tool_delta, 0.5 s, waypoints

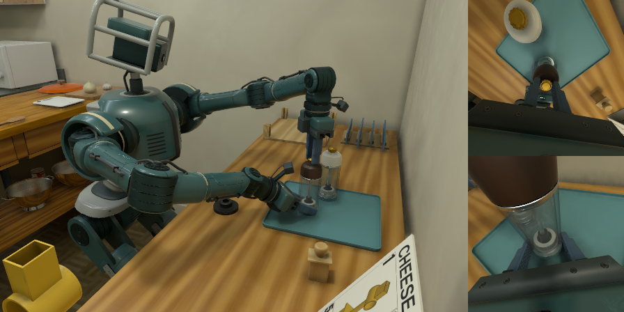R 207 505 835, 82 50 27, 31 0 -95, 58. L 213 356 837, 0 100 0, 22 0 -98, 25. Base. Camera 528, 0 39 92, 100 0 0

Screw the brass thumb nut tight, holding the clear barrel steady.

R500500500502499499491 L500501502500500618491 B500500500
